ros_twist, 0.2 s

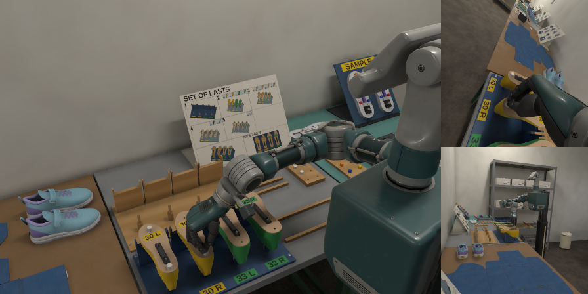R 403 193 135, 0 1 -100, 38 92 1, 0, tips 16 44 123, 24 51 125, 6 51 125, -10 42 58, -22 41 53. Base. Camera -223 546 880, 71 -46 -53, -56 -83 -3

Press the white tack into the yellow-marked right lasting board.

twist: {linear: {x: -0.002, y: 0.002, z: 0.064}, angular: {x: 0.00, y: 0.00, z: 0.00}}
gripper: {position: 0.000}
thumb: {thumb_x: 0.000, thumb_y: 0.000, thumb_z: 0.000}
index: {index_x: 0.000, index_y: 0.000, index_z: 0.000}
middle: {middle_x: 0.000, middle_y: 0.000, middle_z: 0.000}
ring: {ring_x: -0.005, ring_y: 0.004, ring_z: -0.005}
little: {little_x: -0.001, little_y: -0.003, little_z: -0.005}
cmd_vel: {linear: {x: 0.000, y: 0.000}, angular: {z: 0.00}}
